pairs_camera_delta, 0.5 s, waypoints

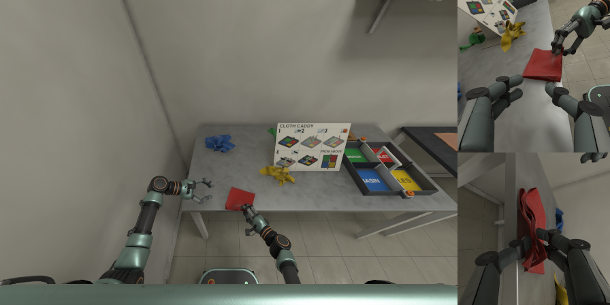R 79 289 784, -53 -37 76, 0 -90 -44, 0, tips 0 -9 143, 12 9 145, -12 8 145. L -95 188 742, 82 21 54, 0 93 -36, 32, tips 0 25 146, 12 -24 147, -12 -24 147. Base. Head 0 49. Camera 1610, 0 -66 -75

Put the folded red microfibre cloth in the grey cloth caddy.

R: position x=+6 y=-61 z=-24 rotation rx=-15.4 ry=+1.5 rz=+0.2 grip=-1 thumb thumb_x=+0 thumb_y=+5 thumb_z=-1 index index_x=+0 index_y=-3 index_z=-1 middle middle_x=+0 middle_y=-4 middle_z=-1 | L: position x=+0 y=+0 z=+0 grip=+1 thumb thumb_x=+0 thumb_y=+0 thumb_z=+0 index index_x=+0 index_y=+0 index_z=+0 middle middle_x=+0 middle_y=+0 middle_z=+0 | base forward=+0 left=+0 turn_left=+0.0
